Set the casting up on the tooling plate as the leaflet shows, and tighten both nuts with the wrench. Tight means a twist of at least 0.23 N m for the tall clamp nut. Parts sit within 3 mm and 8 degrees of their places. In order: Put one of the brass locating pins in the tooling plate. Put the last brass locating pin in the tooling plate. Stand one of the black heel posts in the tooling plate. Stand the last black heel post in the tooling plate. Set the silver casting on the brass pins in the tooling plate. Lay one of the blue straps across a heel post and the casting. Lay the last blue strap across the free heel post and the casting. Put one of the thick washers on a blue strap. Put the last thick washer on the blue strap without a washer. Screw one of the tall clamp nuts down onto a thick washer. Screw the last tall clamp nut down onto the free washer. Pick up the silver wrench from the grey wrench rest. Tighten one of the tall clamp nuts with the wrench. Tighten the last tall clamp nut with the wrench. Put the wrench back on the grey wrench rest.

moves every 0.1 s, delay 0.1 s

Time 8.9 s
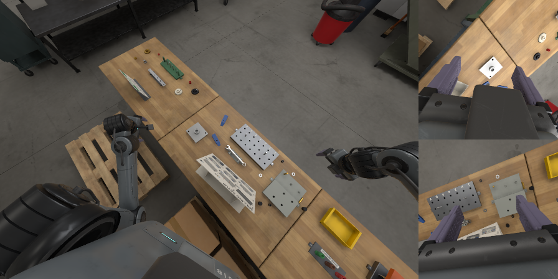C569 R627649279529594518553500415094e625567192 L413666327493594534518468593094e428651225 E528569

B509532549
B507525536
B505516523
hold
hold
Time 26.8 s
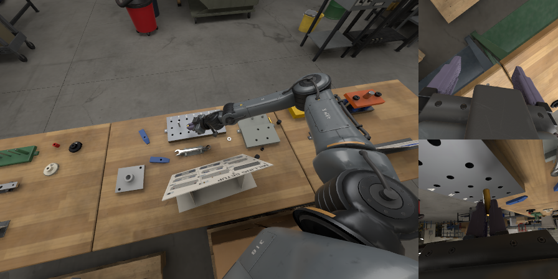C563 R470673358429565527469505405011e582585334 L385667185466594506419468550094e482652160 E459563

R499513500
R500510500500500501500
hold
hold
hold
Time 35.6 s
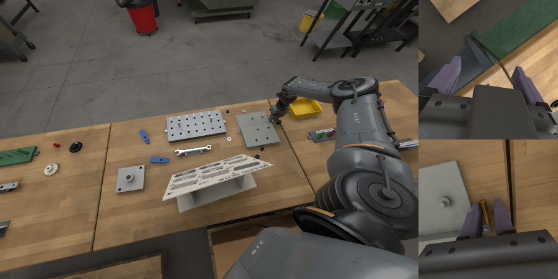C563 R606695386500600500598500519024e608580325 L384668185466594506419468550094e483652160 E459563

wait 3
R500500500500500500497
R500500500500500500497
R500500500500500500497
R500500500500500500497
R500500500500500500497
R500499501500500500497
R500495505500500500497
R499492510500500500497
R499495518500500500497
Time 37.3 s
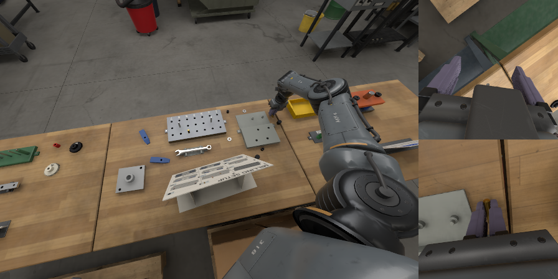C563 R605693397500600499598500519011e593587331 L384668185466594506419468550094e483652160 E459563

R500504501500501500497
R500501500501500500497
R500500500501500500497
hold
R500500500500500500517
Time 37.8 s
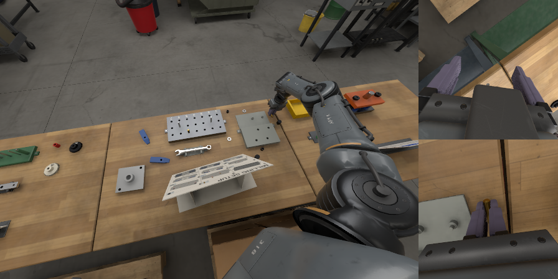C563 R605695398500600500598500519011e592588330 L384668185466594506419468550094e483652160 E459563

hold
hold
hold
hold
hold
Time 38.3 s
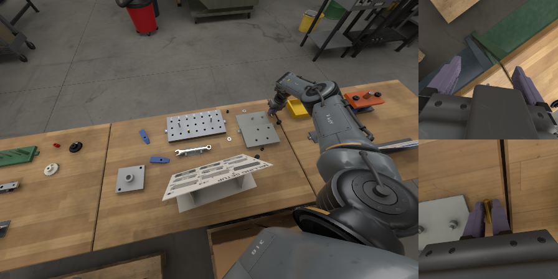C563 R605695398500600500598500519025e592588330 L384668185466594506419468550094e483652160 E459563

hold
R501498498505500501500
R501494498512500502500
R503490498516500503500
R501491497517500504500
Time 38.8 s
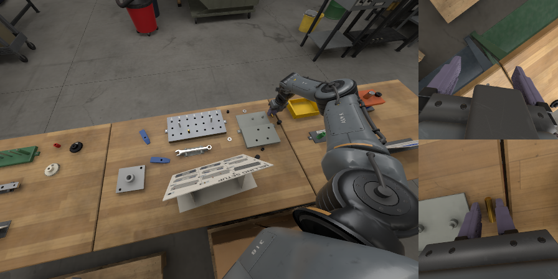C563 R606694397499600509598500519028e603583327 L384668185466594506419468550094e483652160 E459563

R499494496519500504500
R499496495521499504500
R500497495521499504500
R501497495519500505500
R500497496515500504500
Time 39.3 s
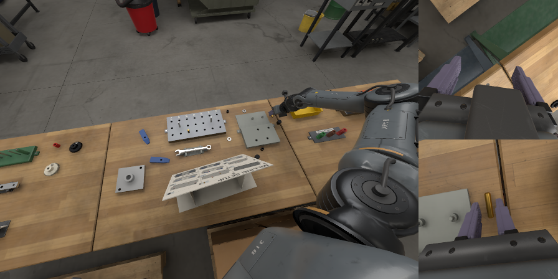C563 R606690395492589544598499519028e625574313 L384668185466594506419468550094e483652160 E459563

R500499497511500502500
R500500499
R501500499502500501500
hold
hold
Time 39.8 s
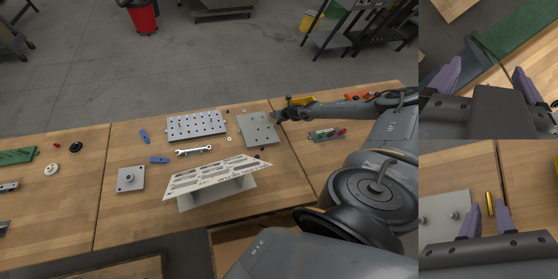C563 R606689394489580559598500519028e629573309 L384668185466594506419468550094e483652160 E459563

R500504500
R500508500
R500509500
R500507500499499499500
R500504500
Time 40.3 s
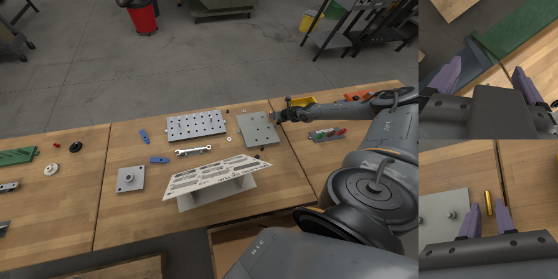C563 R606692394488580559598500519028e627574311 L384668185466594506419468550094e483652160 E459563

R500501501500500500500
hold
R500500500500500500480
hold
hold
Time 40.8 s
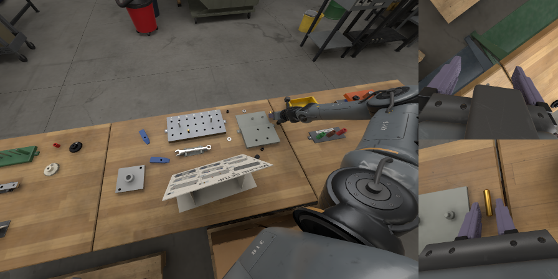C563 R606693394488580559598500520027e627575311 L384668185466594506419468550094e483652160 E459563

hold
hold
hold
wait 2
R498486500500501501500
R493471499499502503500
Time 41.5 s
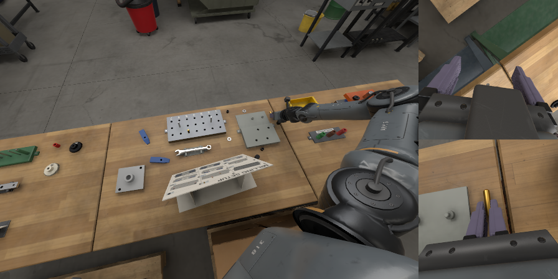C563 R606692394488580558598500520011e627575311 L384668185466594506419468550094e483652160 E459563

R478464499495506510500
R461465498491511517500
R446475497487515521500
R439487497485517524500
R435495497483518525500
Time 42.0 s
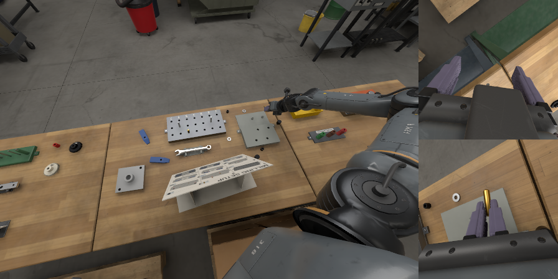C563 R587676393476584549596529498011e632570306 L384668185466594506419468550094e483652160 E459563

R435498497482518524500
R436499496480518523500
R436499496479518522500
R436499496478518521500
R436498496477519520500e472508521
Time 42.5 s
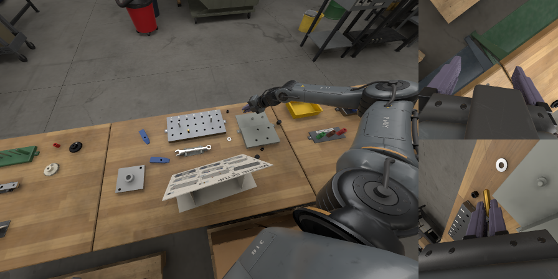C563 R551675391453583530567556452011e621574316 L384668185466594506419468550094e483652160 E459563

R437498496476518519500e469508521
R436497497475517518500
R437499496474517517500
R437498496473516516500
R439498496472515515500
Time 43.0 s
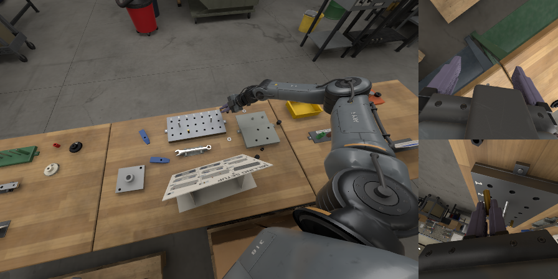C563 R515674389432573512526538411011e604581327 L384668185466594506419468550094e483652160 E459563

R441499497473514513500
R451503497477511510500
R465506497483507507500
R483511499491504504500
R496513500
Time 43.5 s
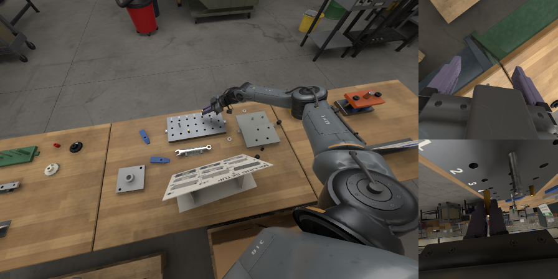C563 R489675387420560498503500400011e584593332 L384668185466594506419468550094e483652160 E459563

R501509500
hold
hold
hold
R500500500
R500502501
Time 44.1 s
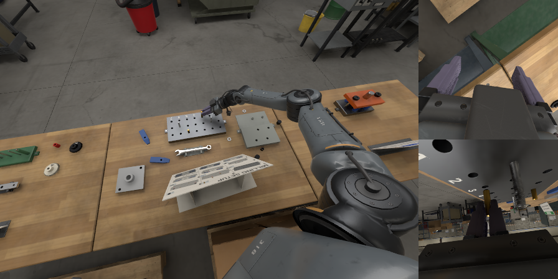C563 R489679387420560498502500400011e581596331 L384668185466594506419468550094e483652160 E459563

R500504501
R500505500
R500505500
R500504501
R500504501
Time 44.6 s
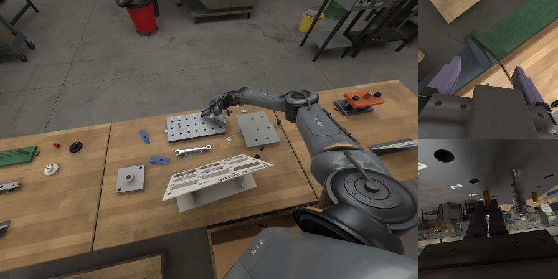C563 R489681387420560498502500400011e580597331 L384668185466594506419468550094e483652160 E459563

R500505500
R500505500
R500505500
R500505500
R500504500
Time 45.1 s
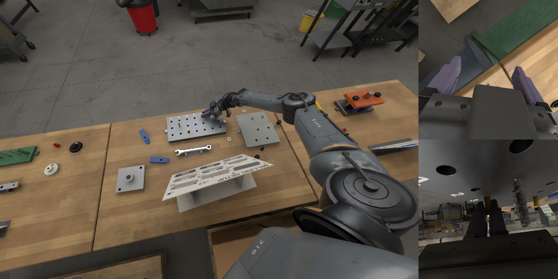C563 R489684387420560498502500400011e579598331 L384668185466594506419468550094e483652160 E459563

R500504500
hold
hold
R500500500500500500517
hold
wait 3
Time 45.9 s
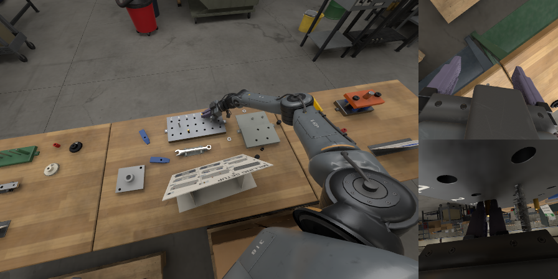C563 R489685387420560498502500400011e578600330 L384668185466594506419468550094e483652160 E459563

hold
R500498500
R501486500
R504471500501500499500
R516461500504499495500e530466505
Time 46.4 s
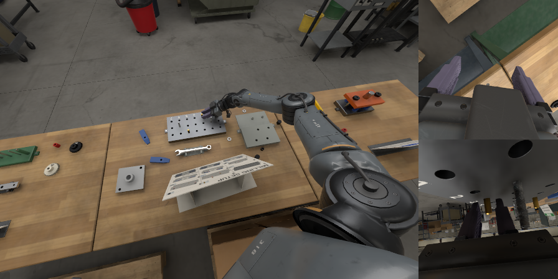C563 R489681387420560498502500400028e582595331 L384668185466594506419468550094e483652160 E459563

R530458498507497492522
R546468495509495488500
R557482493511493484500
R561493492512491482500
R563500492512491482500
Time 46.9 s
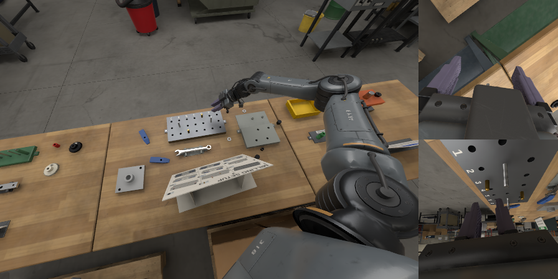C563 R511664385434575504512516402032e603577328 L384668185466594506419468550094e483652160 E459563

R564503493511490481500
R565504493511490480500
R565503493510490481500
R565503493509489481500
R565503493508489480500
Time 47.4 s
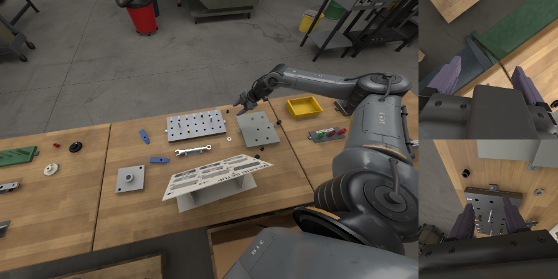C563 R543665381460591512535527410050e616572320 L384668185466594506419468550094e483652160 E459563

R564504493508489480500
R564506493507489480500
R565509493506490479500
R564512494505490480500
R561515493504489480500
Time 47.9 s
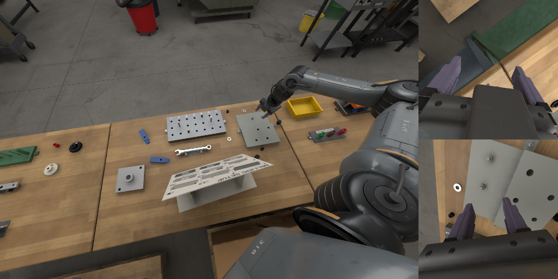C563 R579668377493598521561521424050e627570311 L384668185466594506419468550094e483652160 E459563

R556515494503490482500
R548514495502492484500
R536512496502495488500
R523508497501497492500e503502495
R511504499
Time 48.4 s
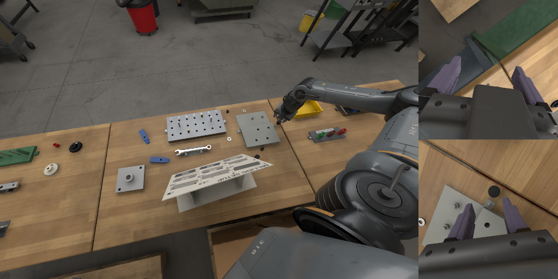C563 R608675374519594527577502436050e632569306 L384668185466594506419468550094e483652160 E459563

hold
hold
hold
R502511504
R504521507
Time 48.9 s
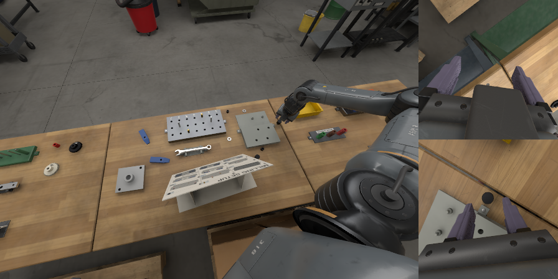C563 R610677374522594527578500437050e631570306 L384667185466594506419468550094e483652160 E459563

R504522507
R504519506501500500500
R505516505
R503512504
R501506502
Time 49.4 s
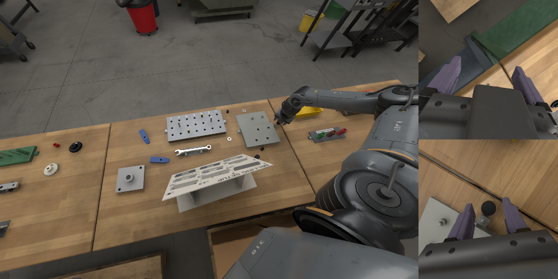C563 R613688378522593528578500437050e627573311 L384667185466594506419468550094e483652160 E459563

hold
R500500500
R500500500500500500469
hold
hold
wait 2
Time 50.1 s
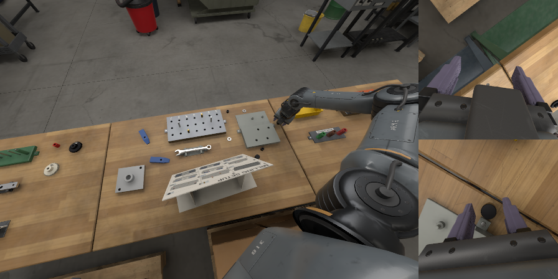C563 R613689378522593528578500437045e627573311 L384667185466594506419468550094e483652160 E459563

hold
hold
hold
R500500500500500500493
R500500500500500500504
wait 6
R500487500
R500472500
R497458501499498500500
